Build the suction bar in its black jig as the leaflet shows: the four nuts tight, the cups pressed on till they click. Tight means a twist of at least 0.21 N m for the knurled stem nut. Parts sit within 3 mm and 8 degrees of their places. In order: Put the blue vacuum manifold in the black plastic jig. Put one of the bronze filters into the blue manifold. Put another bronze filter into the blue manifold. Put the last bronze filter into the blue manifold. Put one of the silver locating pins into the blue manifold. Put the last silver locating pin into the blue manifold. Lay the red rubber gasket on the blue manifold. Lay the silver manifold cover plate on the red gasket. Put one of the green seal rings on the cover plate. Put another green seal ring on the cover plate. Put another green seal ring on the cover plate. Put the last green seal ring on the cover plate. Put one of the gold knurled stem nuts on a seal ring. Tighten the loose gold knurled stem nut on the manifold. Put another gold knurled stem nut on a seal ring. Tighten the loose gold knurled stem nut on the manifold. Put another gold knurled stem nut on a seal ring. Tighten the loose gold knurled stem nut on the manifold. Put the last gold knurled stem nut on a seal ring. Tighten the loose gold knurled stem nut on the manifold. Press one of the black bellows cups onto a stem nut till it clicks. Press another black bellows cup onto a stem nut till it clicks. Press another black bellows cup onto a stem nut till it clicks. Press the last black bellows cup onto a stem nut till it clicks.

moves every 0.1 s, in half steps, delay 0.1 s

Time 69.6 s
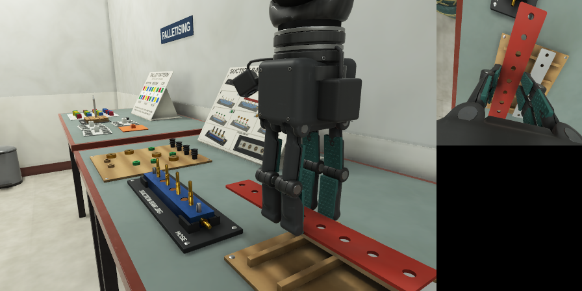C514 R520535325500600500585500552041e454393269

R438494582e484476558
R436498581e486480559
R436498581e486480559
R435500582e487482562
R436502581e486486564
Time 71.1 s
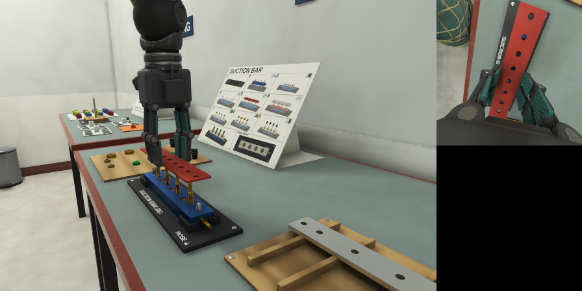C514 R477536380500600500585500552041e442382317

R500504500
R500502500
R500502500
hold
hold
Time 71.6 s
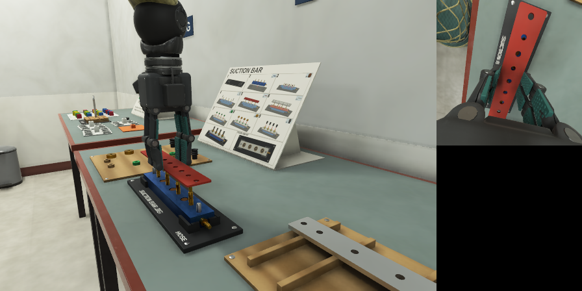C514 R477537380500600500585500552041e443383317

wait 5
R502500501
hold
R502504501
R501508503
R499510502
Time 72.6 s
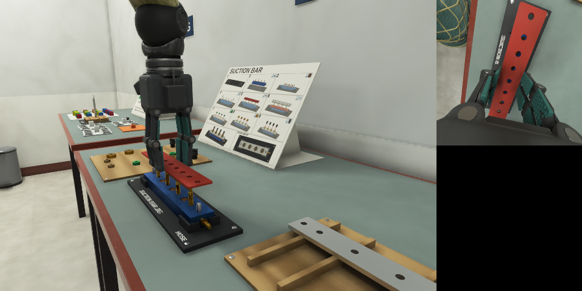C514 R477538380500600500585500552041e443383318

R500510500501500498500
R500510500
R498510499
R500510500
R500510500
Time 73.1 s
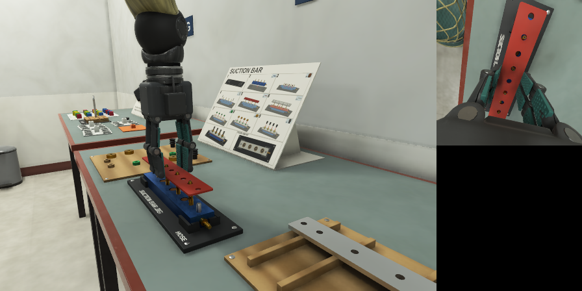C514 R477541380501600500585499552041e444384320

R499510502
R499508502
R500508500
R498510499
R498510499
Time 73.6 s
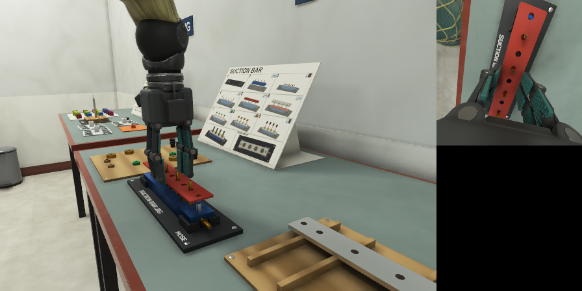C514 R478544380501600500585499552041e445386322

R499510502
R499510502
R500510500
R500510500
R500510500
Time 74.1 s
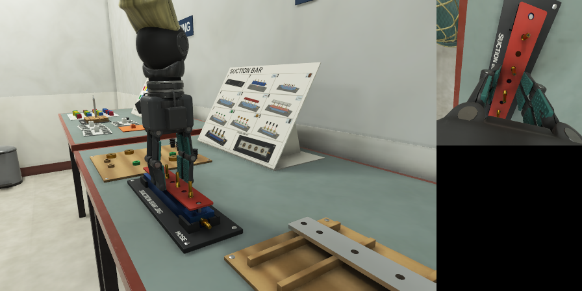C514 R477547380501600500585499552041e446388324

R499510502e510508499
R499510502e511508497
R500506500e506506501
Re502502501
hold
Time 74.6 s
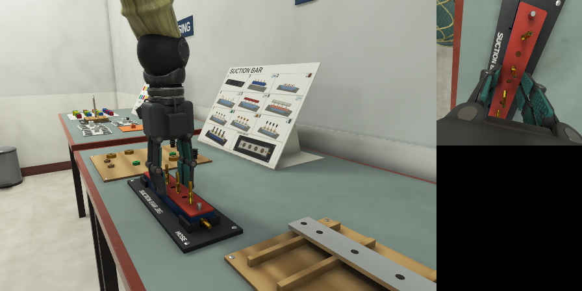C514 R478549380501600500585499552041e448389325

hold
hold
hold
hold
R500500500500500500521
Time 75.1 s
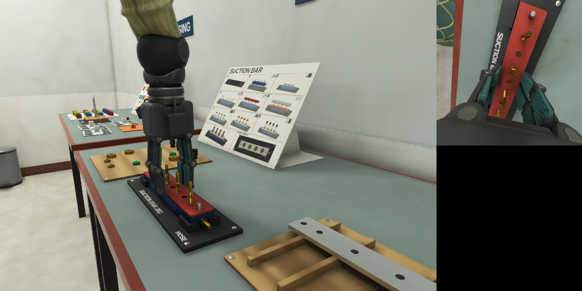C514 R478549380501600500585499552041e448389325

hold
hold
R497500501
R497492501
R500476500
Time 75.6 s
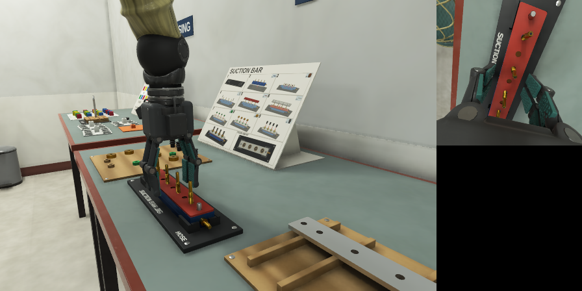C514 R477549380500600500585499552062e448389325

R510458492
R525442478
R548446461
R568466445e520502419
R579486433
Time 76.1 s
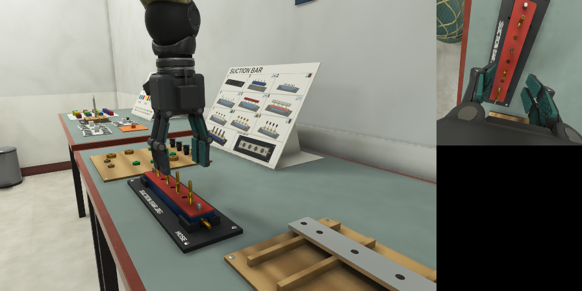C514 R485537374501600501585499552062e445384314

R586494430
R583496431e531522435
R582496432e530526437
R586500430e527528442
R586500430e525530445
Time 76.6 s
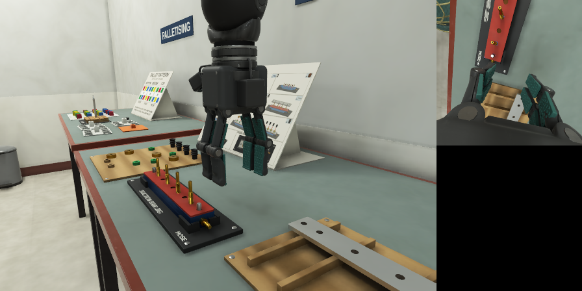C514 R508536354500600501585500552062e454390293

R583500431e523530449
R583498431498502499500e524530451
R583502431e525534457
R582510432e526538460
R573520439e527542470
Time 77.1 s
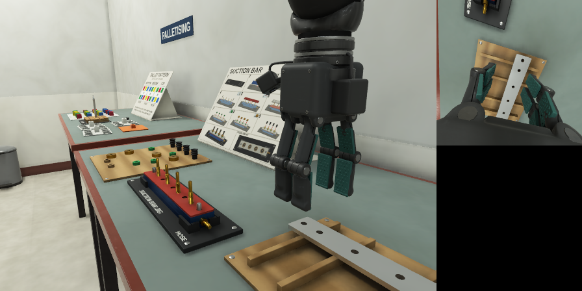C514 R532536334500600500586500551062e461399277

R559532451e527540481
R540538468
R520534486
R505526496
R500512500
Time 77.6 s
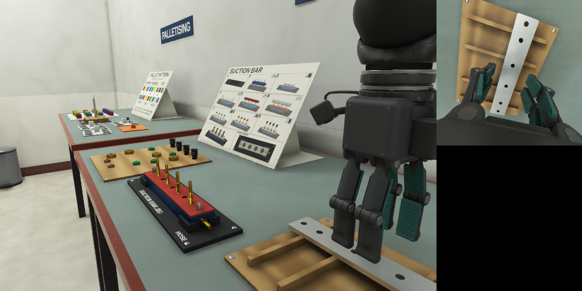C514 R544545324500600500586500551062e468409272

R499504502
hold
hold
hold
R500510500
R501522498
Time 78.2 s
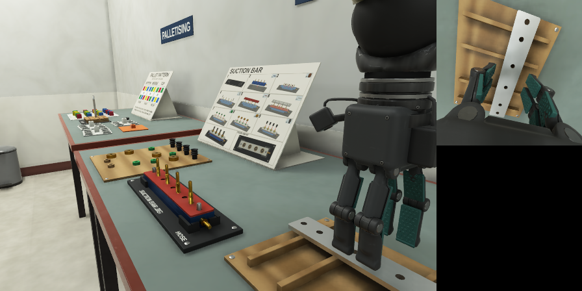C514 R544547324500600500586500551062e469410274

R501526498
R500522500
R497514501500498500500e508514495
R499506502e504510493
R500502500
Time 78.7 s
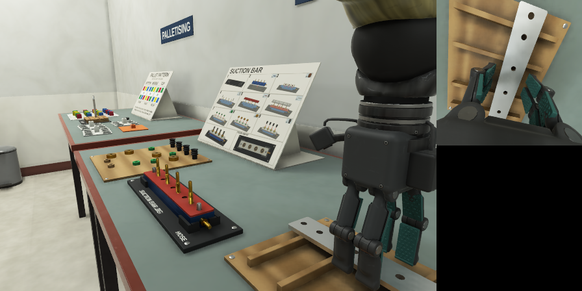C514 R544553324500600500585500552062e471413274

hold
R499498502500500500460
R499498502500500500460
R500498500500500500460
R500498500500500500460
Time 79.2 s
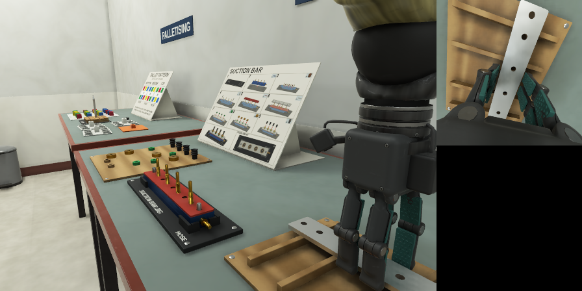C514 R544553324500600500585500552041e472414274

R497498501500500500490
R497498501500500500490
R499498502500500500490
hold
hold
hold
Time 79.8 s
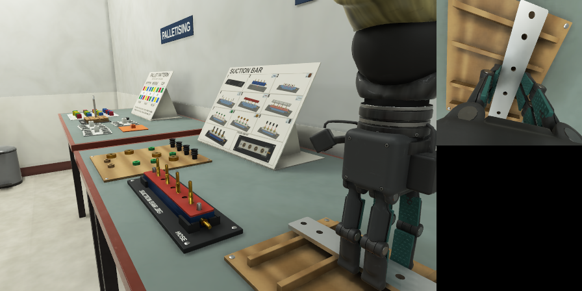C514 R544553324500600500585500552041e472414274

hold
R498480499
R496458502
R483432513
R468420527e464448497
R446430545e463446508
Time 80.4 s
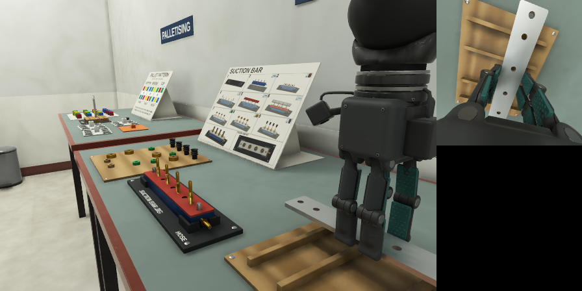C514 R542543326500600500585500552041e468409273

R429452558e464450525
R422472565e469456537
R420484569e473462542
R418494568e475466546
R415498568e476470549
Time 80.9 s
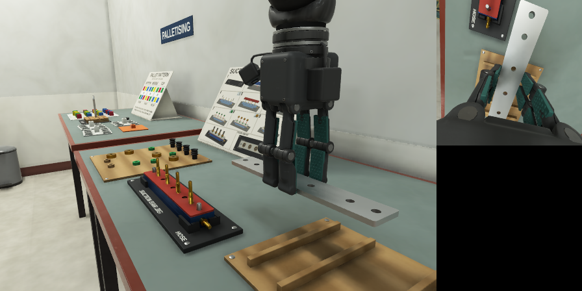C514 R522533343500600500585500552041e458395280

R417498569e477472551
R418498568e476474553
R417500569e475476555
R415500568e474478556
R418498568e473478558
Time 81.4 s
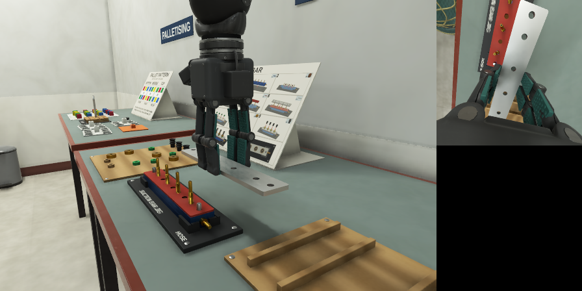C514 R499533362500600500585500552041e451387296

R421500567e472482560
R427504561e475488555
R437508551e480492546
R456510535e488498537
R472512523e496502526
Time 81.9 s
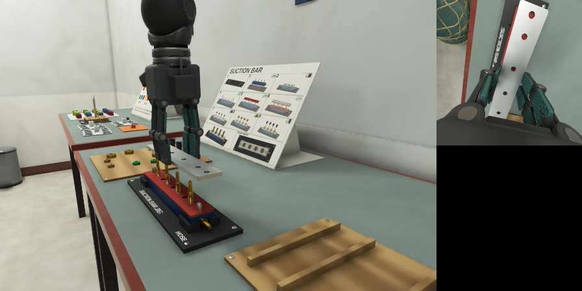C514 R480534378500600500585500552041e443382313

R487512511e502506515
R496510502e505506508
R500506500e505504503
R500504500e503502502
Re501502503
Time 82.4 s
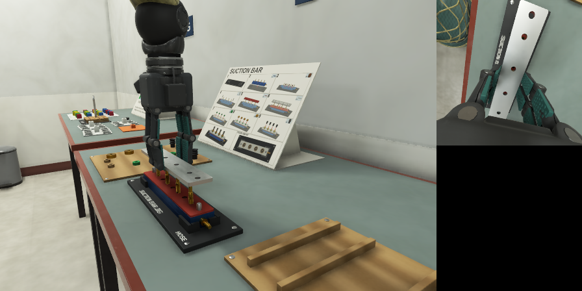C514 R477537380500600500585500552041e443383317

R499500502
hold
hold
R500500500
hold
R500498500
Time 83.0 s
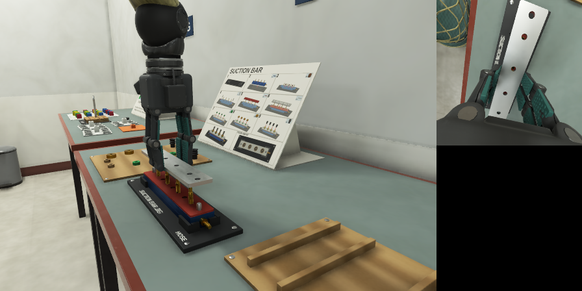C514 R477538380500600500585500552041e443383318

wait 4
R498500499
R498504499
R500508500
R500510500
R500508500
